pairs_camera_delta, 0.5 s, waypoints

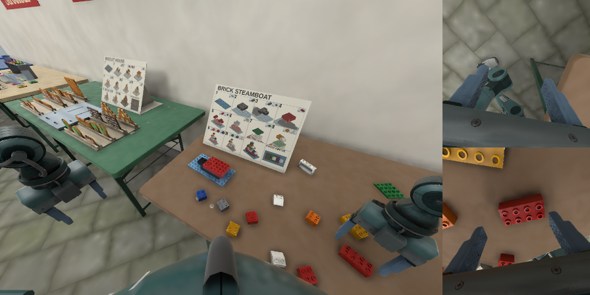R 350 259 370, -19 83 52, 62 51 -59, 85. L -366 158 398, 0 77 64, 52 -55 66, 73. Base. Head 0 40. Camera 1259, 0 -77 -64

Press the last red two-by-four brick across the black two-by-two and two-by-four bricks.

R: position x=+9 y=+12 z=+2 rotation rx=-0.1 ry=-0.1 rz=-0.3 | L: position x=+0 y=+0 z=+1 rotation rx=-0.3 ry=+0.3 rz=+0.5 | base forward=+0 left=+0 turn_left=+0.0
